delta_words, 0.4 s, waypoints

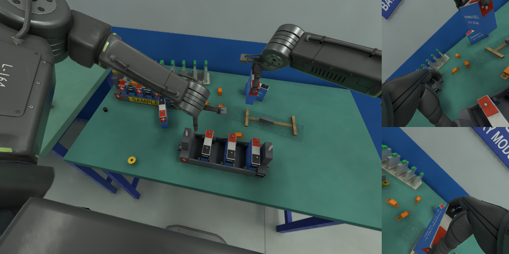R 215 393 470, -1 100 0, 21 0 98, 81, tips 13 -14 102, 18 95 101, 3 94 104, -10 90 102, -24 87 86. L 19 465 375, 0 100 -1, -5 -1 -100, 81, tips 13 22 96, 18 -101 97, 4 -102 98, -10 -102 95, -24 -97 78. Base. Head 12 55. Camera 1468, 0 82 57, 100 0 0

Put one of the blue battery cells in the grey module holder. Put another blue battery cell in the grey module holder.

R left 14 down 7 near 65 tipaway 0t500524504i499475506m500485501r500500500l500500500 L left 93 up 2 away 68 ccw 8t500500500i500501500m500499500l500499499 B500500500 E501500
